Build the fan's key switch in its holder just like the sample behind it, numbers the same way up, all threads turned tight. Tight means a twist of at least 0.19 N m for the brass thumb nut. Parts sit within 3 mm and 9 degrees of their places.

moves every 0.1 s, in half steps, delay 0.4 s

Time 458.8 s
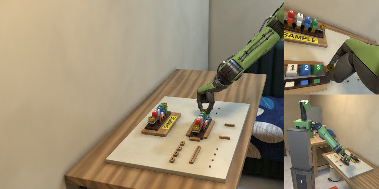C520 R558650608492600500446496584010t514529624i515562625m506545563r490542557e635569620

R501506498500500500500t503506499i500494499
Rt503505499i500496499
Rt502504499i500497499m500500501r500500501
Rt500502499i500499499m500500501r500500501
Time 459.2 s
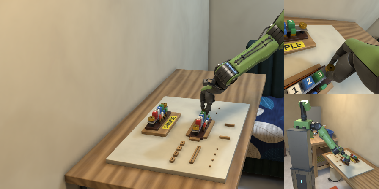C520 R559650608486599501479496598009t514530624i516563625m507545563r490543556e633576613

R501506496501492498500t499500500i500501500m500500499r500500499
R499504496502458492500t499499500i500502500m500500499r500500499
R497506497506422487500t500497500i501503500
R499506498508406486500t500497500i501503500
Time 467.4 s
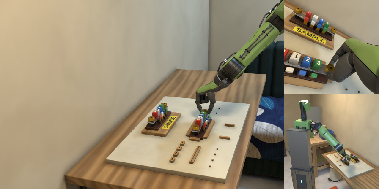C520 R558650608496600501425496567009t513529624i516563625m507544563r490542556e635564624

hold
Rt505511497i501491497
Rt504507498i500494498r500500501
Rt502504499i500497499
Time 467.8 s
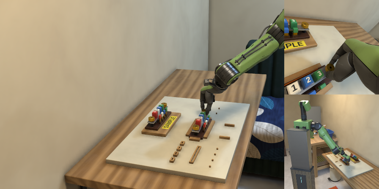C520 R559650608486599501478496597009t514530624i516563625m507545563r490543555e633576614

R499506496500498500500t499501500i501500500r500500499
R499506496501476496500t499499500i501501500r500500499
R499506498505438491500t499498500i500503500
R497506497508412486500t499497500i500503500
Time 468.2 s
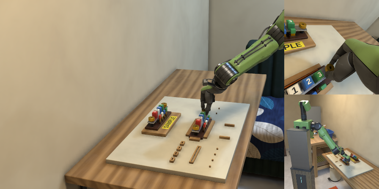C520 R559650608486599502479495598010t515529624i515563625m507545563r490543556e633577613

R499506496510404486500t500496500i500504500m500499503r500499503
R499506496509400488500m500499506r500499505
R501508496506400493500t501499500r500499506
R501508498503400495500i499501500m500500506r500499505
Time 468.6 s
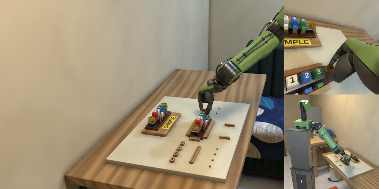C520 R558650608491600500451495587014t515526625i516566625m507545563r490543555e634573616

R501504498502400499500m499500506r500499505
R501502498512402503500r500499504
R499504496527406507500r500499503
R500506494527430509500
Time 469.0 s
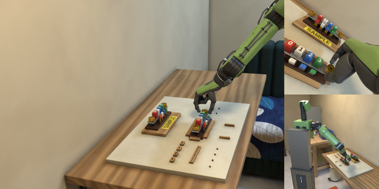C520 R558650608498600503405497531018t515524625i516569625m507544568r490542560e634560626

R499506496515466506500m500500501r500500501
hold
R496506499500500500500
hold
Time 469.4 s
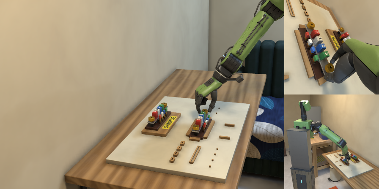C520 R558650608491599513407496462018t515524625i515570625m506543573r490540565e631551631

Rt500506500i500495500
hold
Rt500506500i500495500
Rt500505500i500494500
Rt500504499i500495499
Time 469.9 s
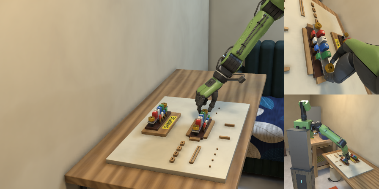C520 R559650608488598515411496454017t515524625i515570625m506543574r490540566e631551631

Rt501509497i502490497m500500498r500500498
Rt501514495i502486495m500500497r500500497
Rm500500497
Rt501515496i502486496m500500497r500500497
Rm500500497r500500497
R494504498491520495500t501510498i501490498m500500497
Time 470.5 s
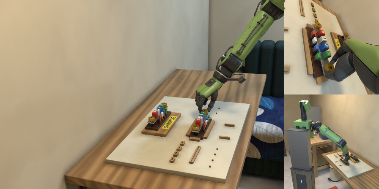C520 R559650608488598515411496455010t515530624i515565625m506543573r490540565e631551631

R493504502475556491500t501506499i501493499m500500497r500500497
R491506502471582492500m500500497
R494506498481594495500t502507498i501494498r500501498
R497504497492600500500t503509498m500501498
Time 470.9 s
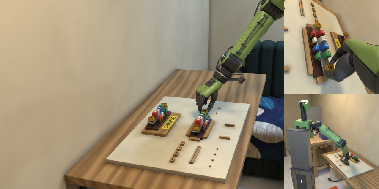C520 R559650608489598515410496456009t515530624i515565625m506543569r490540561e631551631

R499504498497602503500t503510497i500493498m500501498r500501499
R499502498496602507500t504511497i501492498r500501498
R501502498493600511500t504513496i501490497m500501498
R502504499492598514500t504514496i502489497r500501498
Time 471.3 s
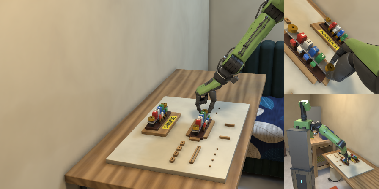C520 R558650608498600502401498516009t514530624i516564625m506543566r490541558e632554630

R503504497493598517500t504515496i502487496
R503504495496578514500i502488496
R501504496498538506500
hold
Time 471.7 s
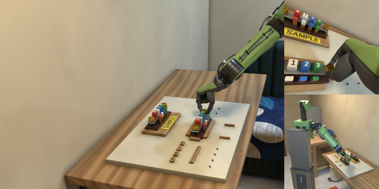C520 R558650608493600500439496579009t514530624i515563625m506545564r490542556e635567621

hold
R499506496500500500500
Rt502508498i500494498
R499504496500498500500t500501500i500500501
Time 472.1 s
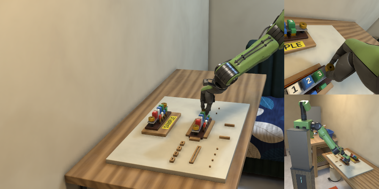C520 R559650608486599501479496598009t514530624i516563625m506545563r490543556e633576613

R499504498503476497500t500498500i500501500
R496506499505440489500t501497500i501502500
R496506499508414486500t500497499i500503499
R499506496510404486500t500498500i500504500
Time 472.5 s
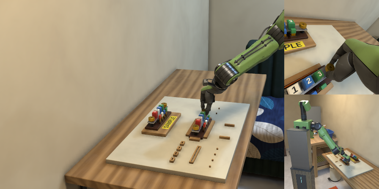C520 R559650608486599501479496598010t514530624i515564625m506545563r490543556e633577613

R501506496509400488500i500502500
R501508496506398491500
R501508498503398495500t501499500i500501500m500499505r500498504
R501506498502400499500m500500506r500497506
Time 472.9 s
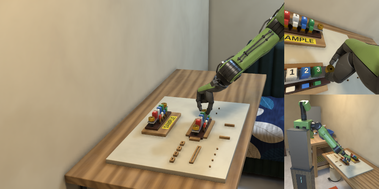C520 R558649608494600501437495577016t514525624i516566625m506545563r490543556e634570619

R501504498512402503500i499501500m500500506r500498508
R500504494527406507500m500500506
R500504494528428510500m500499504r500500504
R499504496515466504500m500499504
